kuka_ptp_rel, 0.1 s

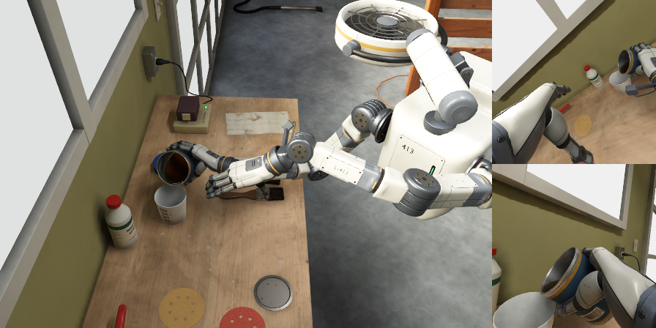R joints 11 22 20 92 -52 -46 91, 490 -561 154, 63 -56 -53, -5 -71 70, 96, tips 15 -10 123, 21 109 121, 4 107 126, -12 107 121, -29 105 102. L joints 108 -17 -84 46 83 -57 25, 520 -239 317, 15 -14 -98, -72 67 -20, 96, tips 15 24 116, 21 -118 118, 4 -119 118, -13 -119 114, -28 -114 95. Torso joints 627. Camera 988 301 1119, -48 -53 -70, -74 67 0

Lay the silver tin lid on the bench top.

R: PTP_REL {A1 -0.04, A2 0.25, A3 -0.28, A4 0.30, A5 0.39, A6 -0.43, A7 -1.12}
R: GRIP(88.2)
R: SET_thumb({thumb_x 6.5, thumb_y 12.0, thumb_z 2.0})
R: SET_index({index_x -1.2, index_y -1.1, index_z 2.1})
R: SET_middle({middle_x -0.2, middle_y 0.1, middle_z -1.0})
R: SET_ring({ring_x -1.9, ring_y 5.1, ring_z -1.2})
L: PTP_REL {A1 0.01, A2 0.03, A3 0.00, A4 0.05, A5 -0.01, A6 0.00, A7 0.03}
